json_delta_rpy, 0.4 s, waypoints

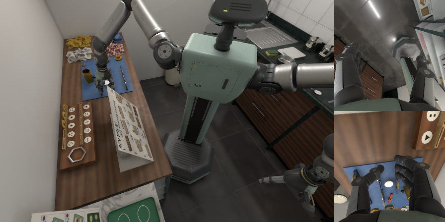R 95 -656 917, 9 -12 -99, 60 -78 15, 24, tips 0 -21 145, 23 20 147, 0 20 146, -23 20 147. L 435 372 1035, 0 0 -100, 0 -100 0, 126, tips 0 76 145, 23 -74 147, 0 -74 147, -23 -74 147. Base. Camera 730 -34 1706, -59 -16 -79, -32 95 4

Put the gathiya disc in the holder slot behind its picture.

{"right": {"position": {"x": -148.4, "y": 54.7, "z": -14.0}, "rotation": {"roll": 0.7, "pitch": 0.3, "yaw": 0.0}, "thumb": {"thumb_x": 0.0, "thumb_y": 0.4, "thumb_z": 0.0}, "index": {"index_x": 0.0, "index_y": 0.0, "index_z": 0.2}, "middle": {"middle_x": 0.0, "middle_y": 0.1, "middle_z": -0.1}, "ring": {"ring_x": 0.0, "ring_y": 0.4, "ring_z": 0.1}}, "left": {"position": {"x": -0.1, "y": 0.4, "z": -0.1}, "rotation": {"roll": -0.1, "pitch": 0.0, "yaw": 0.0}}, "base": {"forward": -0.1, "left": 0.0, "turn_left": 0.0}}
